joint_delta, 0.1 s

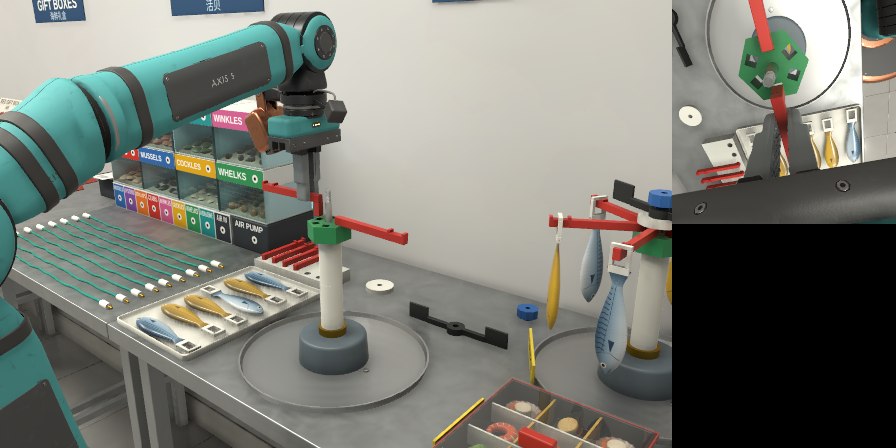R joints -27 -17 97 0 100 -84, 415 182 278, 0 0 -100, -93 -36 0, 9. Base. Camera 40 -677 528, 42 85 -31, 89 -45 -3

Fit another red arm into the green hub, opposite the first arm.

R499500504500496501491
